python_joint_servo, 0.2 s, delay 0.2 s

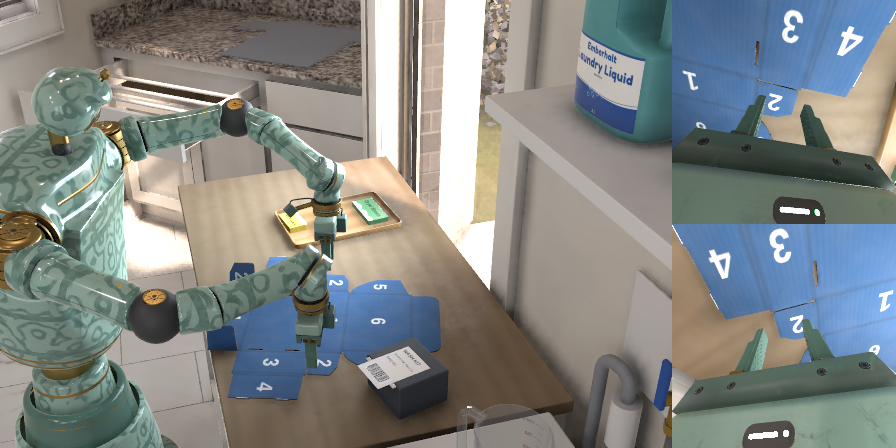R joints 91 26 -82 66 119 -106 73, 616 -170 52, -2 10 -100, 0 100 10, 50. L joints 109 26 -114 70 133 -82 63, 610 168 55, 0 -11 -99, 0 99 -11, 50. Torso joints 260. Base. Camera 813 -1419 1057, -10 86 -49, 99 9 -3
right.servo_j([1.596, 0.451, -1.427, 1.155, 2.076, -1.851, 1.279])
right.gripper.move(0.050)
left.servo_j([1.904, 0.448, -1.991, 1.227, 2.321, -1.431, 1.095])
left.gripper.move(0.050)
torso.move(0.260)
base.move(0.000, 0.000, 0.000)

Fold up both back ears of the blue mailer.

right.servo_j([1.594, 0.428, -1.426, 1.099, 2.048, -1.845, 1.248])
left.servo_j([1.901, 0.414, -2.018, 1.156, 2.342, -1.430, 1.052])
